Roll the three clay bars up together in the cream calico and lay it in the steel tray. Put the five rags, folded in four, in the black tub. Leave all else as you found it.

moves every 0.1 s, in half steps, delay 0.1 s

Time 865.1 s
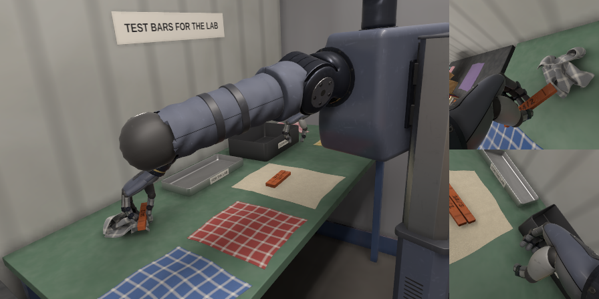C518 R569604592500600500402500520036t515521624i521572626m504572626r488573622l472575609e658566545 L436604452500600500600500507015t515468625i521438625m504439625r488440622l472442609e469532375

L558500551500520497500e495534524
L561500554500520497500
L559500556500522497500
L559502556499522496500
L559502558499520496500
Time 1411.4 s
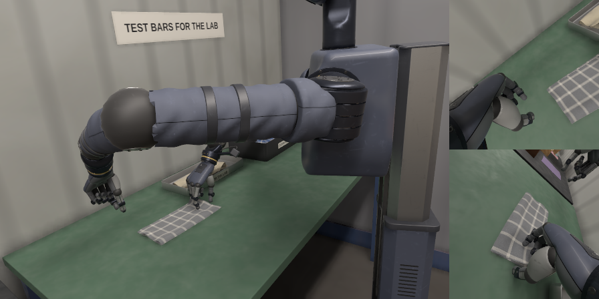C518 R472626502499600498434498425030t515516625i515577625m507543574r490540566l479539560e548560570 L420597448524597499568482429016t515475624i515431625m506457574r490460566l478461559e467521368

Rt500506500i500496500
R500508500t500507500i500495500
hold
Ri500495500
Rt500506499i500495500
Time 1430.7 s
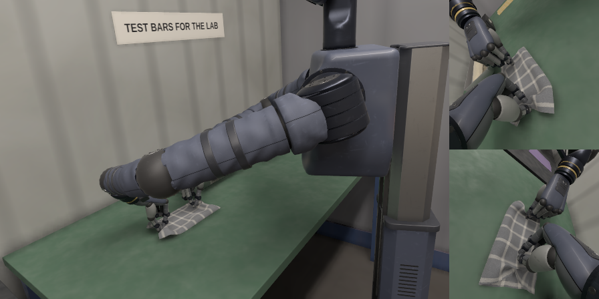C518 R465622493500600500423500436000t515542624i517554626m506543568r490541560l479540554e540562565 L441626467501600502434502425000t515459625i516442625m507455563r490457556l478458551e467553393

hold
R500502500
hold
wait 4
R496500501
hold
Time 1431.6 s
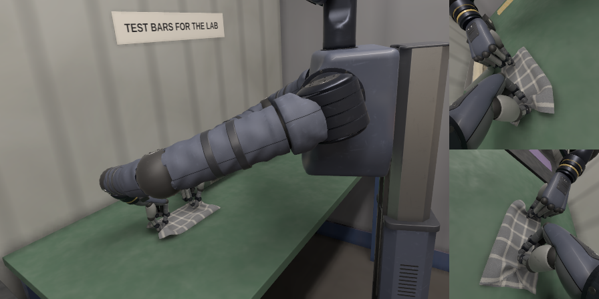C518 R465623493500600500423500436000t515542624i517554626m506543568r490541560l479540554e540562565 L441626467501600502434502425000t515459625i516442625m507455563r490457556l478458551e467553393

hold
R500502500
hold
R501504502
R501510504
R502514506
R503514508
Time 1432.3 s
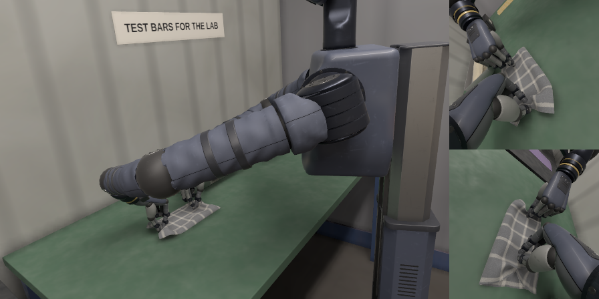C518 R465624494500600500423500436000t515542624i517554626m506544568r490541560l479540554e540563564 L441626467501600502434502425000t515459625i516442625m507455563r490457556l478458551e467553393

R504510509
R506506511
R510504513t500504499
R510502517t501508498i501493498
R512500519t501512497i501489496m500501498r499501498l500500499
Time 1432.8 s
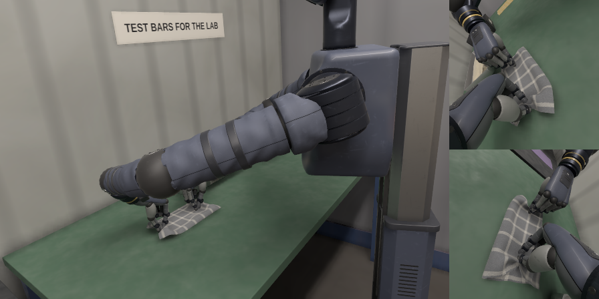C518 R467626496500600500423500436000t515542624i517554626m506543568r490541560l479540554e542563566 L441626467501600502434502425000t515459625i516442625m507455563r490457556l478458551e467553393

R511500522m500500497l500501498
R510502520t501511496i501488495m500500497r500501497
R508502521m500500497l500501498
R508502521r500501498
R508502521m500501498
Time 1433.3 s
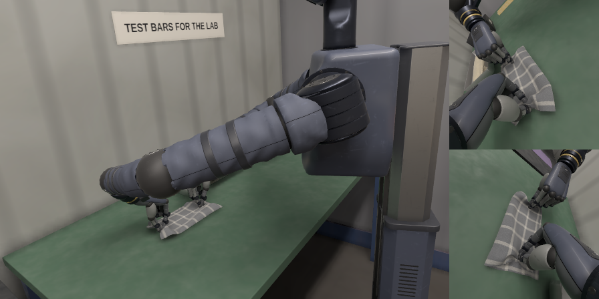C518 R470626501500600500423500436000t514545624i516554626m506544565r490542557l478541552e547561569 L441626467501600502434502425000t515459625i516442625m507455563r490457556l478458551e467553393

R509502518t502511497i502487496
R508502517
R506500515i502486495
R506496511
R503490508
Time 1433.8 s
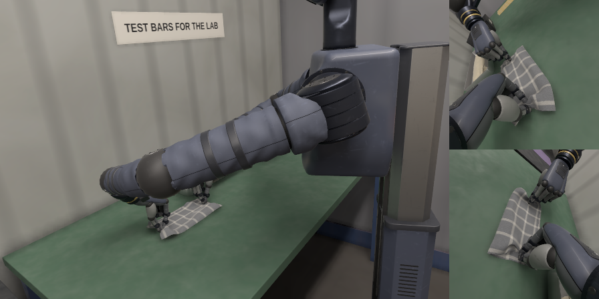C518 R472626506500600500423500436000t514545624i516554626m506545563r490543556l478542551e550559571 L441626467501600502434502425000t515459625i516442625m507455563r490457556l478458551e467554393

R502482506
R502476503
R504472505e504480509
R506470511500502500500t502509497i502490496m500500501
R509466516500506500500t502497500i500501499m500499505r500499502l501498502
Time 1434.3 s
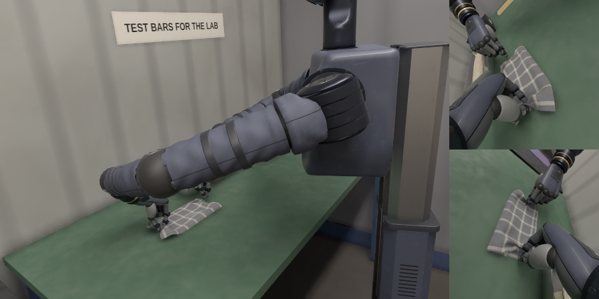C518 R474620507500600500423500436000t514544625i516554626m506545563r490543556l478542551e552556573 L441626467501600502434502425000t515459625i516442625m507455563r490457556l478458551e467554393

R513458520500512500500t502484500i499514500m500499509r500498506l501498506
R514450529500518500500t502482500i499518500m500499505r500498508l501498507
R515448534499522498500t500482499i499515500m500500502
R516444535499524498500m500500502r500499503l500499502
R519446536500526500500t499495500r500500502l500500501
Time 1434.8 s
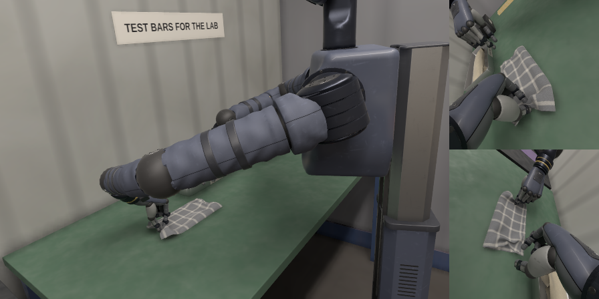C518 R477608514500600500416500446015t516527624i515570626m506544570r490540564l479539558e560550577 L441626467501600502434502425000t515459625i516442625m507455563r490457556l478458551e467554393

R518448534500526500500m500500502l500500501
R514456532500522500500i500499500m500500502
R511466524500518497500
R506478515500512497500
hold
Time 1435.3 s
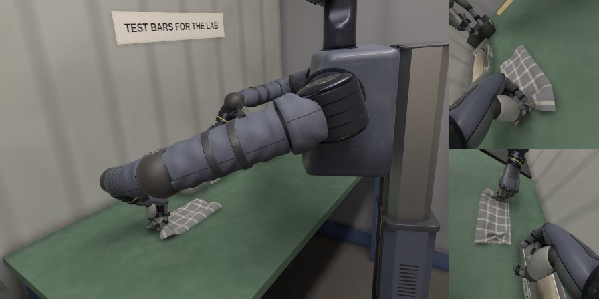C518 R482595523500600500406500466021t515522624i515571625m506544574r490540566l479539560e569543580 L441626467501600502434502425000t515459625i516442625m507455563r490457556l478458551e467554393

R498498501500500500500
hold
hold
L502500499i502510496
L502492499i502510497
L503482500t501488496
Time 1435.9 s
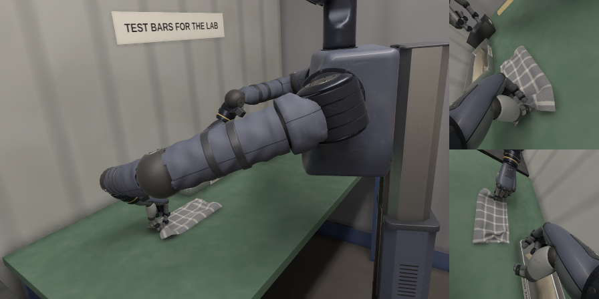C518 R482594523500600500405500468021t515522624i515571625m506544574r490540566l479539560e569542580 L441626467501600502434502425000t515459625i516441625m507455563r490457556l478458551e467553392

L502470503
L506460508
L511454512500498500500
L514448515502496499500
L515446516502496499500e493468490
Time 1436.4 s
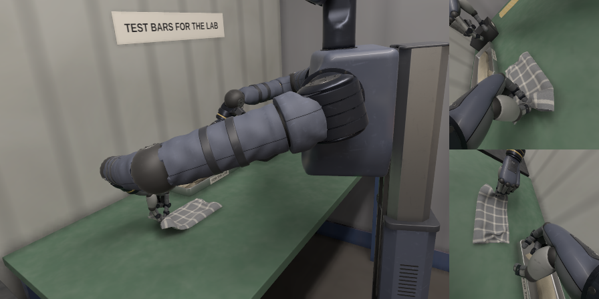C518 R482594523500600500405500468021t515522624i515571625m506544574r490540566l479539560e569542580 L443618469501600501435502424000t515458625i516441626m507455563r490457556l478458551e466549390

L514454515502496499500
L511464512
L508480507
L502492503
L500500500
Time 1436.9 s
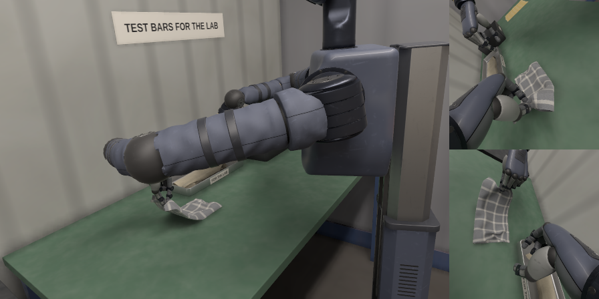C518 R482594523500600500405500467021t515522624i515571625m506544574r490540566l479539560e569542580 L446607472502600502437503423000t515458625i516441626m507455563r490457556l478458551e465543388

hold
hold
L504484505502498499500
R502498499500498500500 L507468510502494499500
R502494499500496500500 L510456513502492499500
R503492500 L511450514503492498500e495474496
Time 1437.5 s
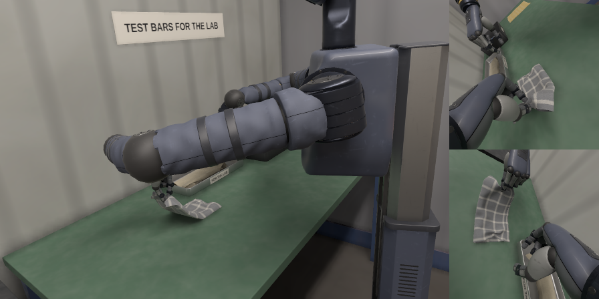C518 R482594523500600500406500467021t515522624i515571625m506544574r490540566l479539560e569542580 L446604473502600503438504421000t515458625i516441626m507455563r490457556l478458551e465542387

R503494500500496500500 L512444516503492498500e497470492
R502494499500496500500 L511442514503492498500e497470492
R502492499500496500500 L508442511503492498500
R502492499500496500500 L505440506505490496500
R503494498500496500500 L500442503505488496500
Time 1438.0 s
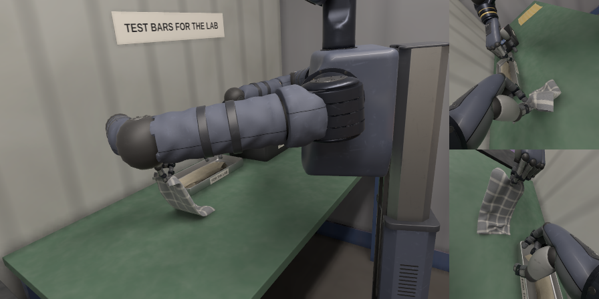C518 R483592523500600500407500464021t515522624i515571625m506544574r490540566l479539560e570541580 L449589477504600506445507417000t515458624i516441626m507455563r490457556l478458551e464535385

R503494498500496500500 L496444498505488496500
R504494499500496500500 L494442495505486496500e500472480
R504494499500496500500 L491440494505484496500e501468482
R506494498500494500500 L488442494505482496500e503470480
R507494500500494500500e507490502 L487442492506482498500
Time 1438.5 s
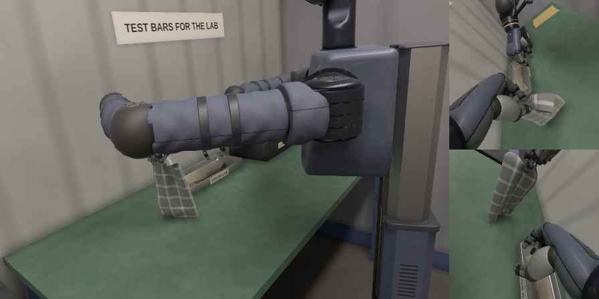C518 R484591523500600500408500460021t515522624i515571625m506544574r490540566l479539560e571541580 L448573477506599511456513411000t515458624i516441626m507455563r490457556l478458551e464528380

R506494501500496500500e506492501 L484444489506482498500
R506494501500496500500e506494501 L483444488506482498500
R506496501500494500500 L482446483504482499500
R504494502500494500500 L477442480504480499500
R506494501500496500500 L472442473506480498500
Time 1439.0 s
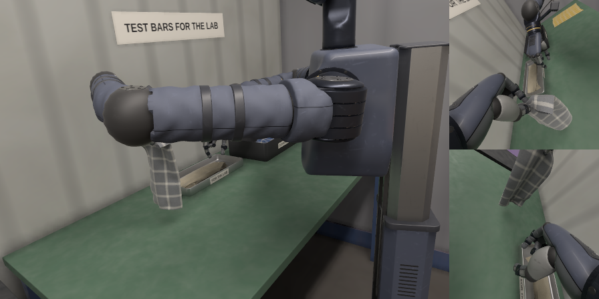C518 R485589523500600500410500455021t515522624i515571625m506544574r490540566l479539560e572539580 L444557474505598517472518406000t514458624i516441626m507455563r490457556l478458551e466521374

R504492499500496500500 L469440468506478498500
R504492499500494500500 L468444467504478499500
R503494500500494500500 L469450466504480499500
R504494502 L474460472503484500500
R503496500500498500500 L480468480503488500500
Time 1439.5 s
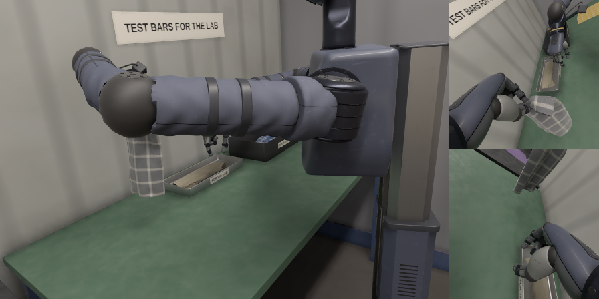C518 R486587523500600500413500451021t515522624i515571625m506544574r490540566l479539560e573538581 L435542466503597523491523403000t514458624i516441626m507455563r490457556l478458551e468515366

L490484490
hold
L500500500
L500500500
hold
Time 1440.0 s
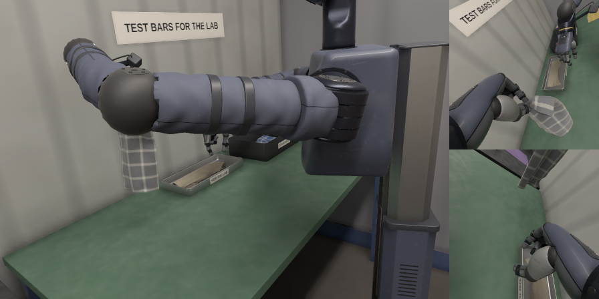C518 R487587523500600500413500450021t515522624i515571625m506544574r490540566l479539560e574538581 L433538464501597524496524403000t513458624i516441626m507455563r490457556l478458551e469514364

hold
R502498499
hold
hold
hold
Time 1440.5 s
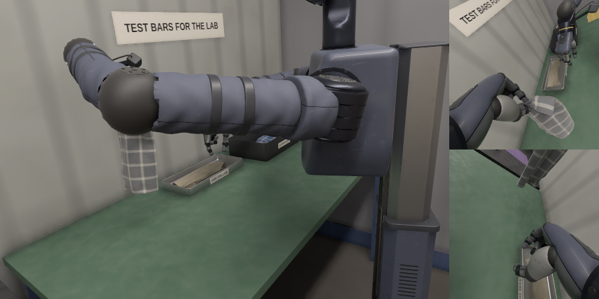C518 R487587523500600500413500450021t515522624i515571625m506544574r490540566l479539560e574538581 L433538464501597524496524403000t513458624i516441626m507455563r490457556l478458551e469514364

hold
hold
hold
hold
hold
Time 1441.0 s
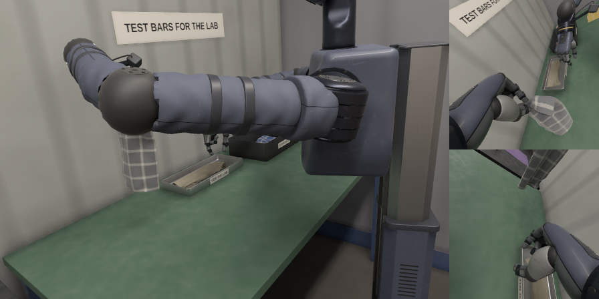C518 R487587523500600500413500450021t515522624i515571625m506544574r490540566l479539560e574538581 L433538464501597524496524403000t513458624i516441626m507455563r490457556l478458551e469514364

hold
hold
hold
hold
hold
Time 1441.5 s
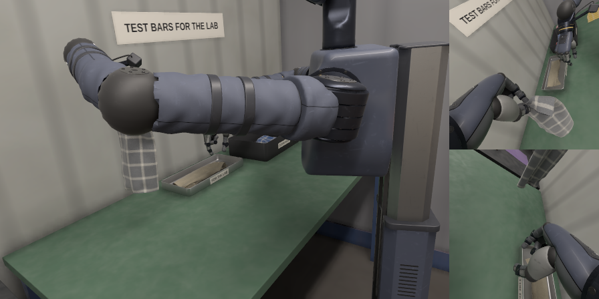C518 R487587523500600500413500450021t515522624i515571625m506544574r490540566l479539560e574538581 L433538464501597524496524403000t513458624i516441626m507455563r490457556l478458551e469514364

hold
hold
B500500502
B500500508
B500500516
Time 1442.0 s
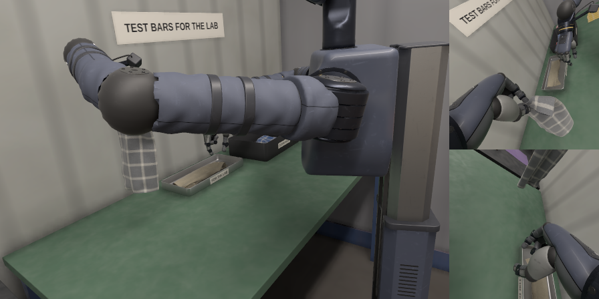C518 R487587523500600500413500450021t515522624i515571625m506544574r490540566l479539560e573538581 L433538464501597524496524403000t513458624i516441626m507455563r490457556l478458551e469514364

R502500499 B500500525
R500500497 L499500496 B500500533
B500500541
B500500548
R499498498 L500500497500498500500 B500500555
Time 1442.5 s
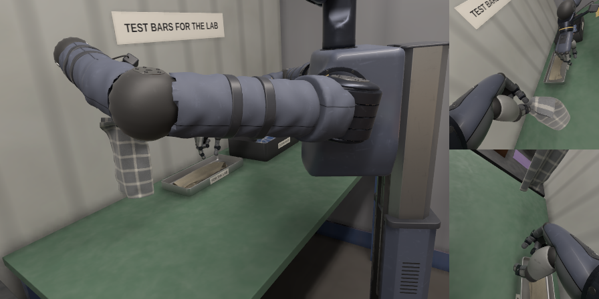C518 R479587513500600500419500442021t515522624i515571625m506544574r490540566l479539560e559538579 L431538449499597524506524403000t513458624i516441626m507455563r490457556l478458551e478514353

Le503492498 B500500561
L500498497 B500500566
R500500497500498500500 B500500571
B500500575
B500500579
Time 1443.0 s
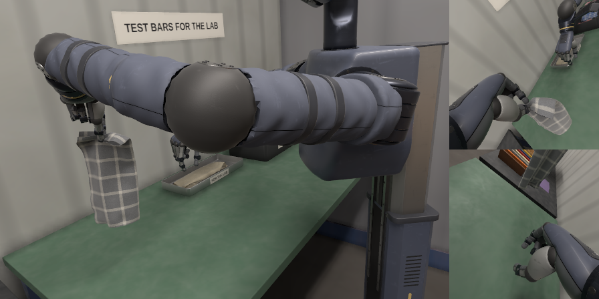C518 R464587488500600500435500424021t515522624i515571625m506544574r490540566l479539560e527538571 L433538414493597523529524407000t513458624i517441626m507455563r490457556l478458551e501513332

L502500499 B500500581
B500500582
B500500583
B500500583
B500500582
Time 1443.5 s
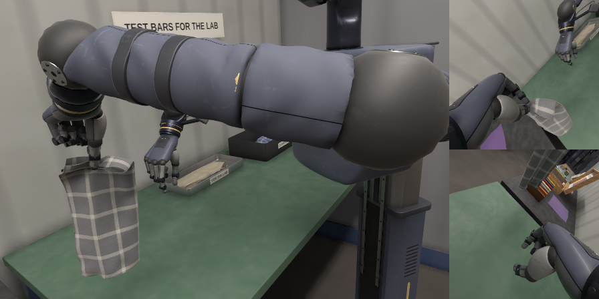C518 R455587451500600500461500408021t515522624i515571625m506544574r490540566l479539560e490538549 L447538371486597520556524421000t512458624i517441626m507455563r490457556l478458551e537513313

B500500579
B500500576
B500500573
B500500568
B500500563
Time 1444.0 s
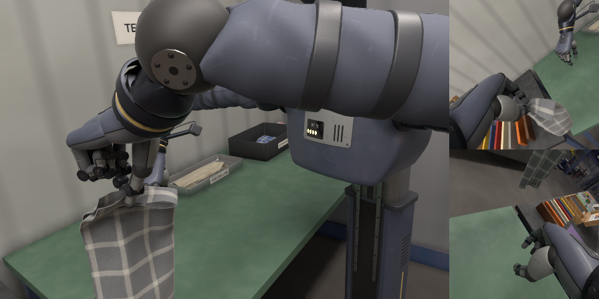C518 R457587415500600500490500401021t515522624i515571625m506544574r490540566l479539560e461538519 L473538336481597515577524440000t512458624i517441626m507455563r490457556l478458551e576513307

B500500556
B500500550
R500500503 B500500543
L497500502 B500500535
B500500527
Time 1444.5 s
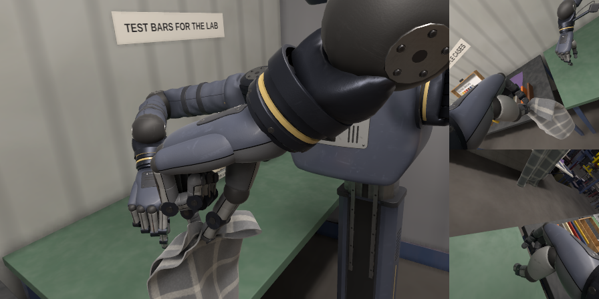C518 R465587391500600500510500401021t515522624i515571625m506544574r490540566l479539560e448538493 L497538317479597511587524457000t512458624i517441626m507455563r490457556l478458551e603513309

B500500519
R498500501500502500500 B500500510
R498500504 L500498503 B498500503
B493500500
R500498503 L500498503 B484500500
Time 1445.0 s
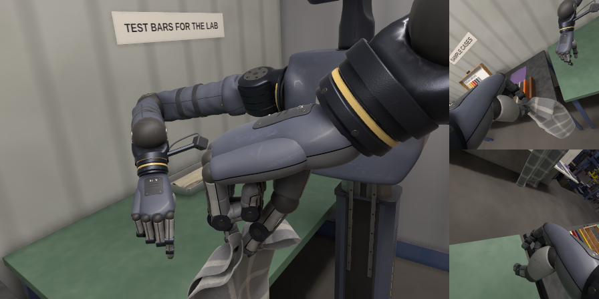C518 R468587384500600500516500401021t515522624i515571625m506544574r490540566l479539560e445538486 L504538312478597510590524463000t512458624i517441626m507455563r490457556l478458551e611513311

B474500500
B465500500
B457500500
B450500500
B444500500
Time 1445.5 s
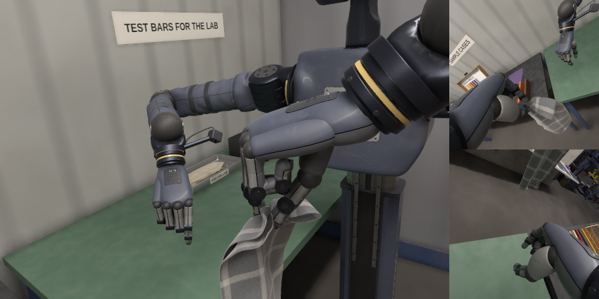C518 R477587396500600500516500401021t515522624i515571625m506544574r490540566l479539560e454538498 L513538324478597510590524463000t512458624i517441626m507455563r490457556l478458551e620513324

B439500500
B435500500
B432500501
B430500501
B430500501
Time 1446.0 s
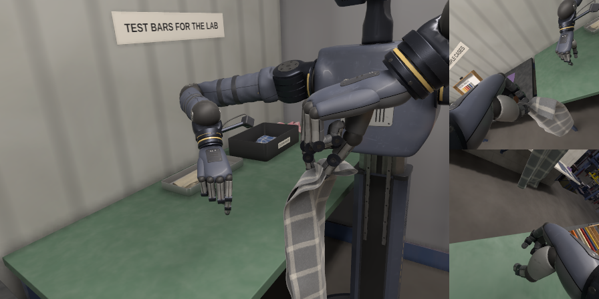C518 R497587423500600500516500401021t515522624i515571625m506544574r490540566l479539560e474538525 L533538351478597509590524463000t512458624i517441626m507455563r490457556l478458551e640513350

B431500500
B434500500
B437500501
B442500501
B448500501
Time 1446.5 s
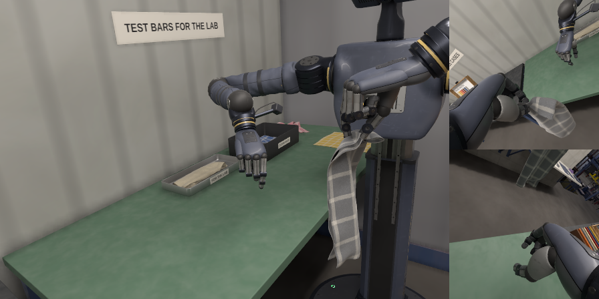C518 R519586453500600500516500401021t515522624i515571625m506544574r490540566l479539560e495538554 L555538381478597509590524463000t512458624i517441626m507455563r490457556l478458551e662513380

B455500500
B463500500
B471500500
B480500500
B489500500
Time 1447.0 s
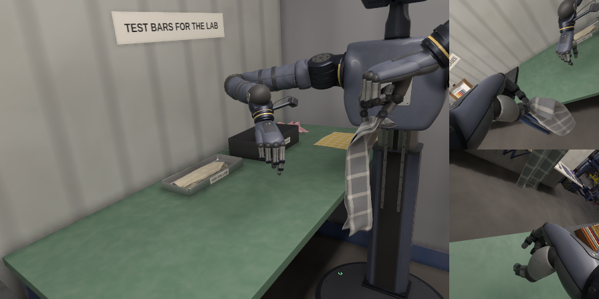C518 R533586471500600500516500401021t515522624i515571625m506544574r490540566l479539560e509538572 L569538400478597509590524463000t512458624i517441626m507455563r490457556l478458551e676513399

B497500499
B501500495
B501500488
B500500481
B500500475
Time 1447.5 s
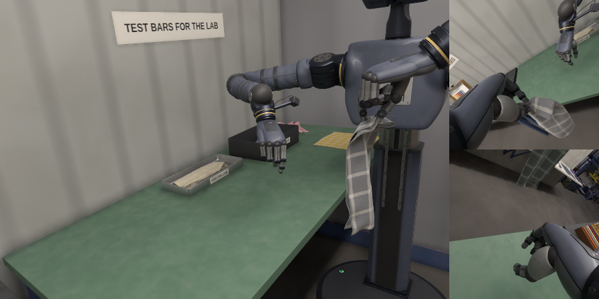C518 R533587474500600500515500401021t515522624i515571625m506544574r490540566l479539560e511538576 L568538402478597510589524462000t512458624i517441626m507455563r490457556l478458551e675513400

L499498506500502500500 B500500470
B500500464
L497502500500500500500 B500500459
R498500501 B500500454
B500500449
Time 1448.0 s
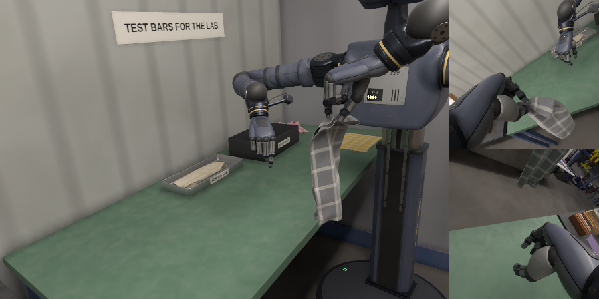C518 R527587488500600500503500400021t515522624i515571625m506544574r490540566l479539560e518538592 L553538412479597513584524451000t512458624i517441626m507455563r490457556l478458551e659513397

B500500444
R501500502 B500500439
B500500435
L498500501 B500500431
R501500502 B500500427
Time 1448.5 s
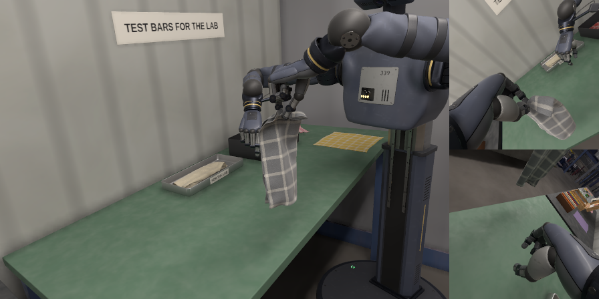C518 R521587515500600500481500402021t515522624i515571625m506544574r490540566l479539560e535538618 L530538435483597517571524434000t512458624i517441626m507455563r490457556l478458551e630513397

B500500424
L501498502 B500500422
B500500420
B500500417
B500500416
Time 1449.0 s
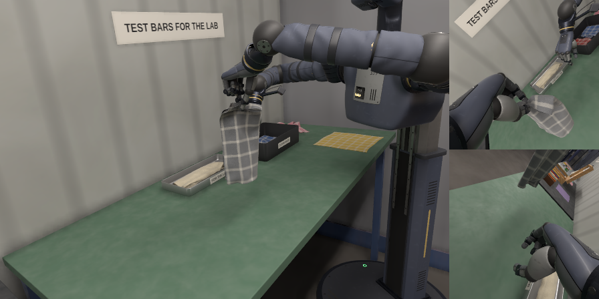C518 R522587550500600500454500411021t515522624i515571625m506544574r490540566l479539560e565538646 L508538471488597521549524416000t513458624i517441626m507455563r490457556l478458551e593513407

R501500502 B500500415
B500500414
B500500413
B500500414
B500500415
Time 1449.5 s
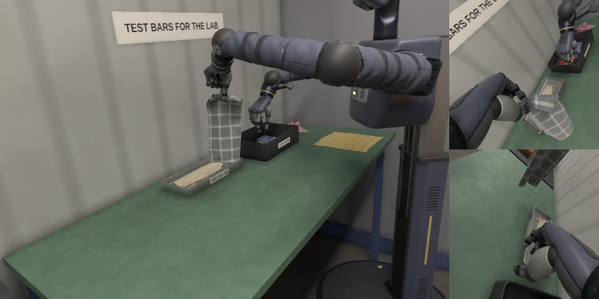C518 R535587588500600500428500430021t515522624i515571625m506544574r490540566l479539560e606538665 L497538517495597524520524405000t513458624i517441626m507455563r490457556l478458551e557513429

B500500416
B500500417
B500500419
B500500422
B500500425
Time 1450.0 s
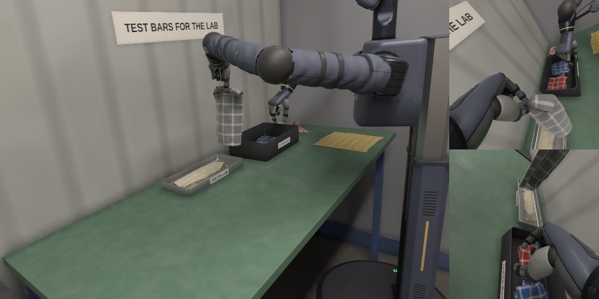C518 R559587619500600500410500456021t515522624i515571625m506544574r490540566l479539560e650538670 L500538564503597524490524403000t514458624i516441626m507455563r490457556l478458551e530513461

B500500428
B500500432
B500500436
B500500440
B500500445
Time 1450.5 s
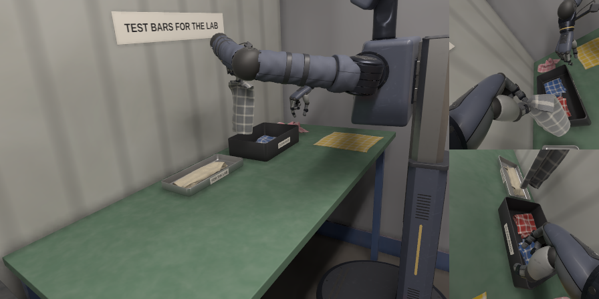C518 R586587638500600500402500481021t515522624i515571625m506544574r490540566l479539560e687538664 L515538600509597522465524410000t514458624i516441626m507455563r490457556l478458551e516513494

R499498498 B500500450
B500500455
L498500497 B500500460
B500500465
B500500471
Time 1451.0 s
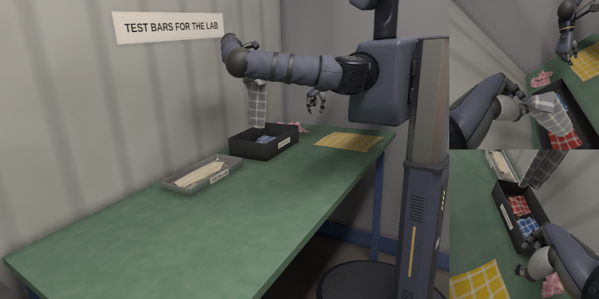C518 R607587647500600500400500500021t515522624i515571625m506544574r490540566l479539560e711538653 L530538623513597520449524418000t514458624i516441626m507455563r490457556l478458551e512513517

R497500500 B500500477
B500500484
L498500497 B500500490
hold
hold
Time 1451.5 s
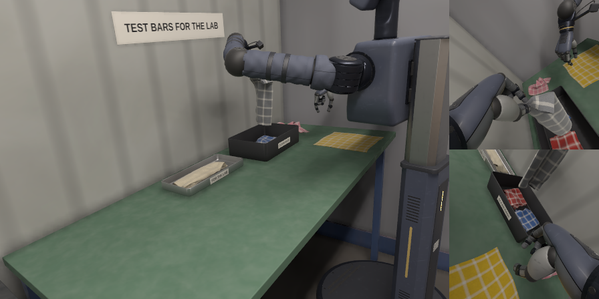C518 R616587649500600500400500508021t515522624i515571625m506544574r490540566l479539560e720538648 L537538631514597519442524422000t514458624i516441626m507455563r490457556l478458551e511513528

hold
hold
hold
hold
hold
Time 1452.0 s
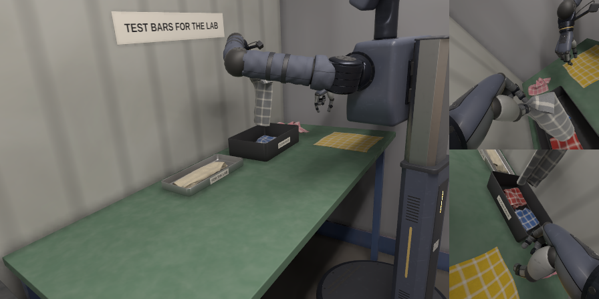C518 R616587649500600500400500508021t515522624i515571625m506544574r490540566l479539560e720538648 L537538631514597519442524422000t514458624i516441626m507455563r490457556l478458551e511513528

hold
hold
hold
hold
hold
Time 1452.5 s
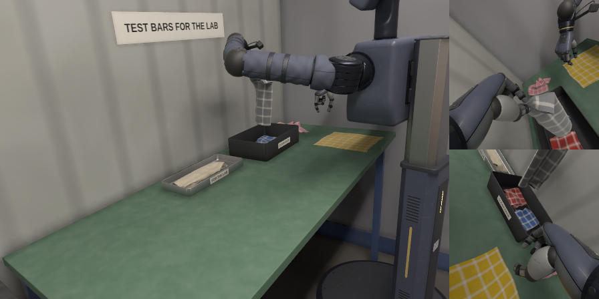C518 R616587649500600500400500508021t515522624i515571625m506544574r490540566l479539560e720538648 L537538631514597519442524422000t514458624i516441626m507455563r490457556l478458551e511513528

hold
hold
hold
hold
hold
